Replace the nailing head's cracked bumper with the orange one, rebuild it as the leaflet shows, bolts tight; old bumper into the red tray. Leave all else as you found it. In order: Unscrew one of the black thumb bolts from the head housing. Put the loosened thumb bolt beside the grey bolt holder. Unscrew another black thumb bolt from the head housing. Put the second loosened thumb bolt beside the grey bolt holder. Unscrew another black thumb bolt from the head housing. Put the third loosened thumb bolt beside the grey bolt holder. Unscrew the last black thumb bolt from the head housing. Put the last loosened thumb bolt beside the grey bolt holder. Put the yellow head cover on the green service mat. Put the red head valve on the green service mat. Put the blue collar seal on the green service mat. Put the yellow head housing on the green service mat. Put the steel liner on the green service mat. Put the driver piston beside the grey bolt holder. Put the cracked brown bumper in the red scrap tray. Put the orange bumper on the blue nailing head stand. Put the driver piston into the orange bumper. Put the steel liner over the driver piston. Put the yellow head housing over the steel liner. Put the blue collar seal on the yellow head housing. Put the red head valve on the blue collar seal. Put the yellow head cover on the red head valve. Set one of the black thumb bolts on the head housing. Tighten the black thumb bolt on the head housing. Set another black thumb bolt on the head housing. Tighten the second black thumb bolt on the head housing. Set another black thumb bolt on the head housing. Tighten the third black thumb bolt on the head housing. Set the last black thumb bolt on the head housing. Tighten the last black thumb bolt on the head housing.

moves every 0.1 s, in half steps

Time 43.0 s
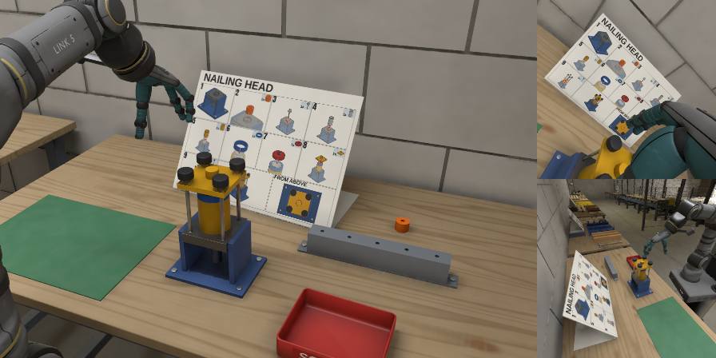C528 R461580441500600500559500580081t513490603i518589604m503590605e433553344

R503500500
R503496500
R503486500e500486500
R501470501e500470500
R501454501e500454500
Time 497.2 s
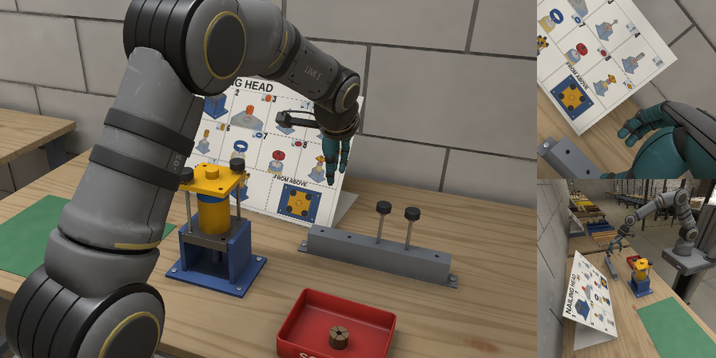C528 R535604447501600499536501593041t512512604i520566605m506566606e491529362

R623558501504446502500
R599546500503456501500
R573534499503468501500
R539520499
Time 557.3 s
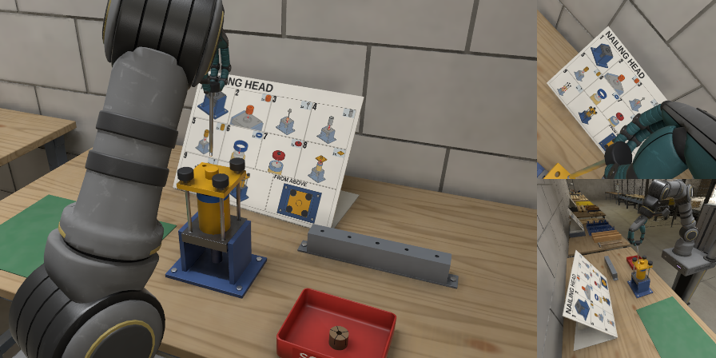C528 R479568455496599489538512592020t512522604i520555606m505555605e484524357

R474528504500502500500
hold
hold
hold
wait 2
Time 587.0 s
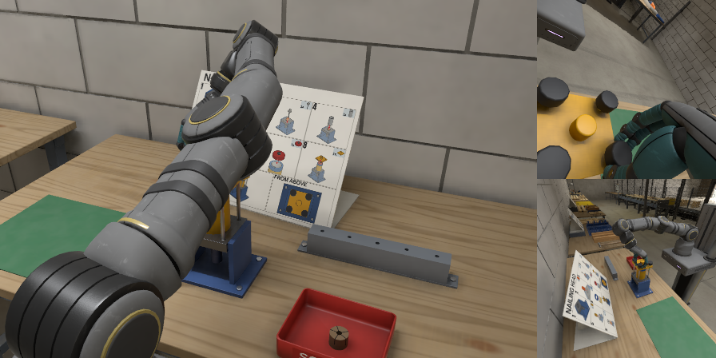C528 R476599452500600500407500463023t512521605i521556606m506557606e493563388

R502498499500538500500t500501499i499498499m500499499
R502498499500562500500t501507498i499496498m500496498
R502498499500594500500t502514496i498494497m499494497e589446409
R502498499501618502500t502517496i498491498m499492497
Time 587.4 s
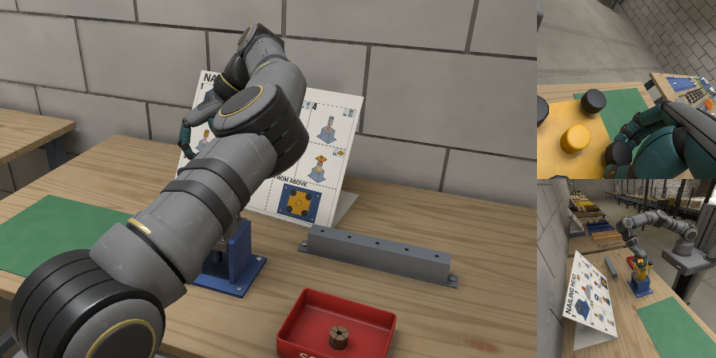C528 R476600452501600500400501502021t512522604i520556605m505555605e503557379

R502498499501634502500
R502498499501640502500
R499498498501640502500
R499500498501640502500
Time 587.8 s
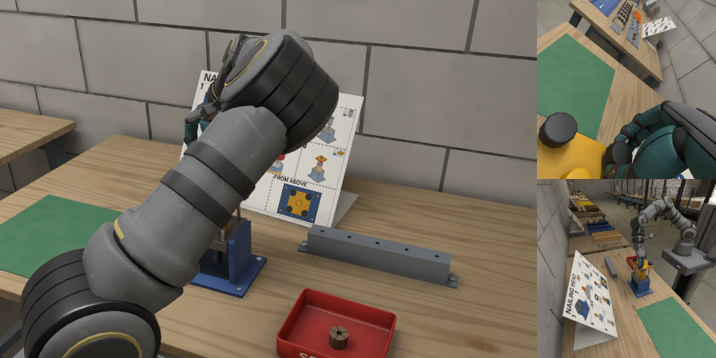C528 R476599452501600499433501574020t512522604i520555606m505555605e508540361

R499502498501638502500
R501504497500634500500
R502500499502628499500
R502498499502622499500
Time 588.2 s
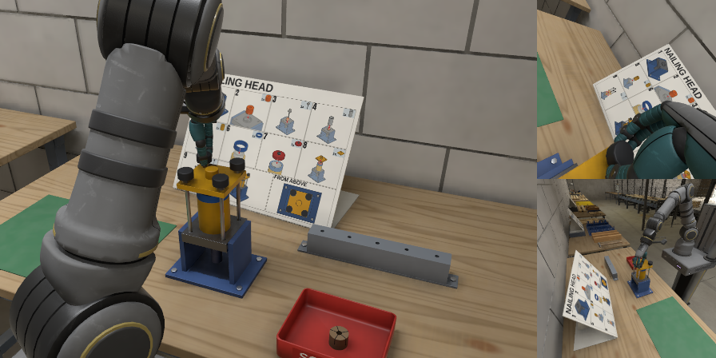C528 R476600452500600498506502600020t511522604i520555606m505555605e484523354

R502498499502624499500
R502498499502630499500
R503498501502636496500
R501498502502640496500
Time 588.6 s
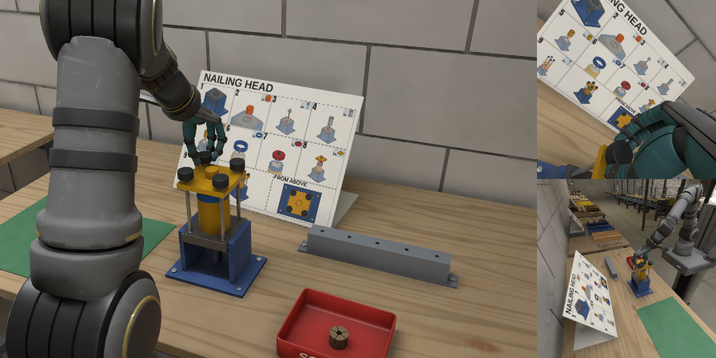C528 R476599452498600499573502568020t512523604i520556606m505555605e471523359

R501498502500640496500e475554591
R501498502500640496500
R502500499498640497500
R502500499499640498500
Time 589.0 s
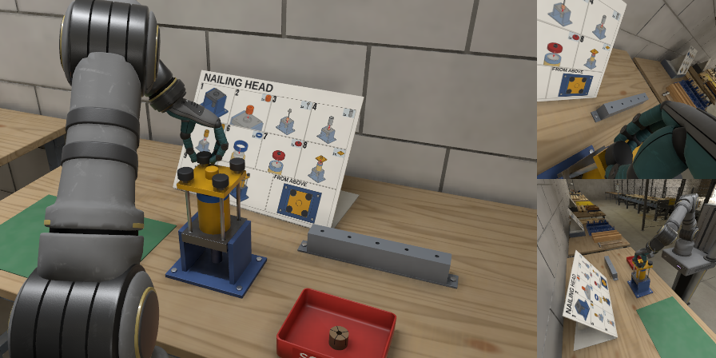C528 R476599452499600500600501491020t511522604i520555606m505555605e467533375

R502500499499630498500t504515495i499491497
R502500499499612498500
R501500497499580498500
R499498498499544498500
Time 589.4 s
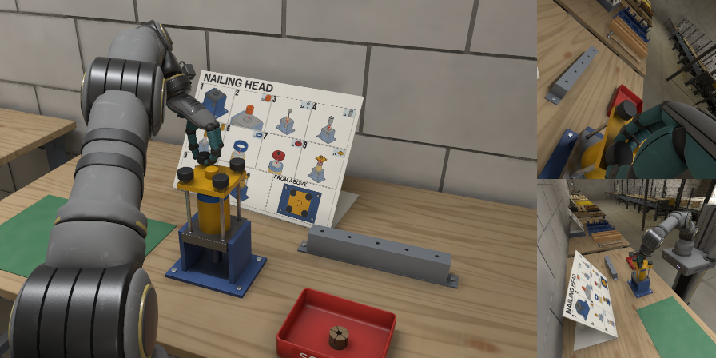C528 R476600452500600501576500435020t511522604i520555605m505555605e464551388

R499498498498518501500
hold
R502498499
R502498499500500500500
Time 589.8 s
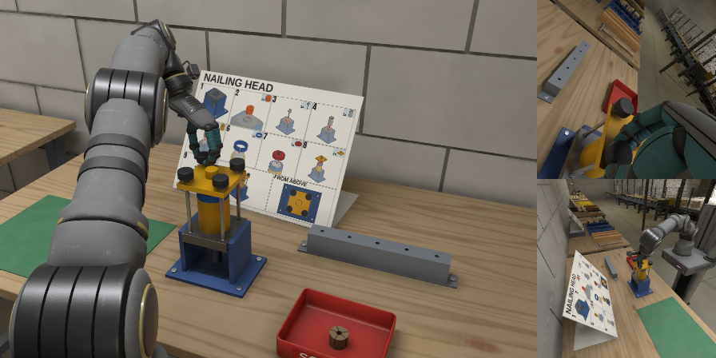C528 R476600452500600500573500432020t512522604i520555606m505555605e464554390

R502498499500492500500t502508498i499495499m500497499
R502498499500480500500t499500500i500500501m500499500
R502498499500450500500t500499500i500501500m500501500
R503498501500410500500t500499500i500501500m500502500e511404439
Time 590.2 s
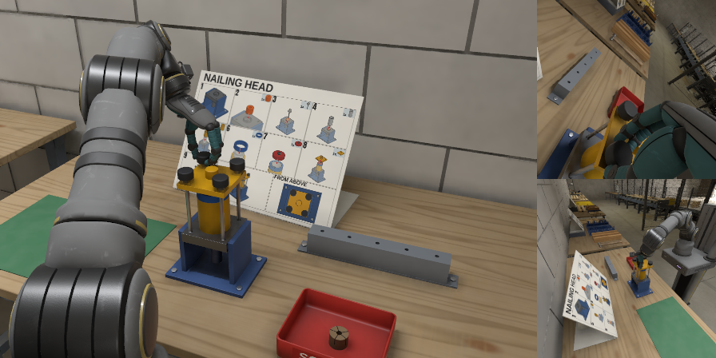C528 R476600452500600500584500445023t512521604i520557606m504556605e464550388

R503498501500378500500t500498500i500502499m500502500
R502498499500360500500t500497500i500503500m500503500
R501498497500354500500t499497500i500503500m500503500
R501498497501354502500
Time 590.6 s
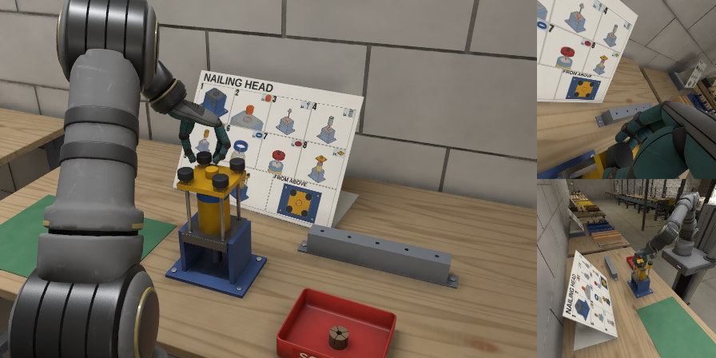C528 R476600452500600499597500524029t512518604i520560606m505560605e467531373

R501498497501354502500t500499500i500502500
R501498497501354502500
R501498497501360502500t501500500
R502498499501372502500m501501500
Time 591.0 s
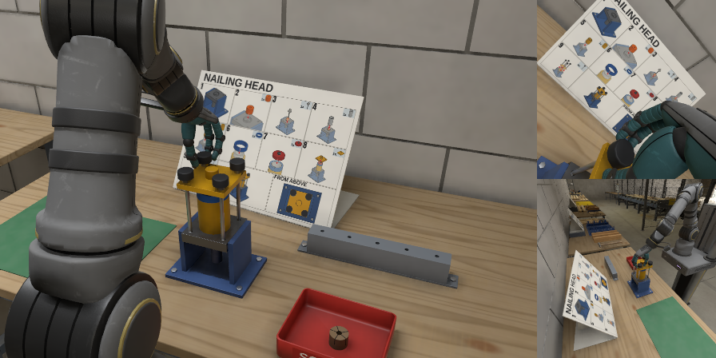C528 R475600452500600498545501589031t512517604i520561606m505561605e472522357

R504500502501382502500
R505500504503384501500e601518491
R505498504502382503500
R505492504502376503500
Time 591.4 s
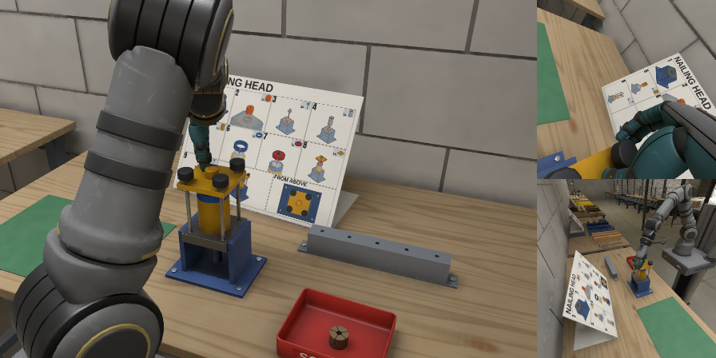C528 R475601452502600498477502597032t513517604i520561606m505562606e486524355

R505488504503366505500
R505490504501360506500
R507494503501356506500
R506498501499354503500
